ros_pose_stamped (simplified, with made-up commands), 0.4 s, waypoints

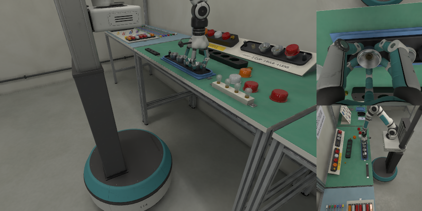R 435 -129 843, 0 0 -100, 81 58 0, 50, tips 0 -33 146, 31 -10 146, 19 27 147, -20 27 146, -31 -10 146. Base. Camera -92 -882 1167, 31 79 -53, 92 -40 -6
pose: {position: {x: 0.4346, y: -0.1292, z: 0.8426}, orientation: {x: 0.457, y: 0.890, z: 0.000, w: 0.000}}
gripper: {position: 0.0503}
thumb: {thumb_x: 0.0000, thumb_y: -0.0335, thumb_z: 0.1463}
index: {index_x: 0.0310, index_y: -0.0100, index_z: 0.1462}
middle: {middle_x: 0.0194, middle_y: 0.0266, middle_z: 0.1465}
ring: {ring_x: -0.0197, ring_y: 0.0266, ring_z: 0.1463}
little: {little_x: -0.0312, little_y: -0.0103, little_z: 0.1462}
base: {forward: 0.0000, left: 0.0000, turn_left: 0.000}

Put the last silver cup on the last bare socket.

pose: {position: {x: 0.4347, y: -0.1297, z: 0.8427}, orientation: {x: 0.457, y: 0.889, z: 0.000, w: 0.001}}
gripper: {position: 0.0526}
thumb: {thumb_x: 0.0000, thumb_y: -0.0350, thumb_z: 0.1464}
index: {index_x: 0.0325, index_y: -0.0102, index_z: 0.1463}
middle: {middle_x: 0.0197, middle_y: 0.0280, middle_z: 0.1467}
ring: {ring_x: -0.0200, ring_y: 0.0280, ring_z: 0.1465}
little: {little_x: -0.0322, little_y: -0.0103, little_z: 0.1462}
base: {forward: -0.0001, left: 0.0000, turn_left: 0.000}
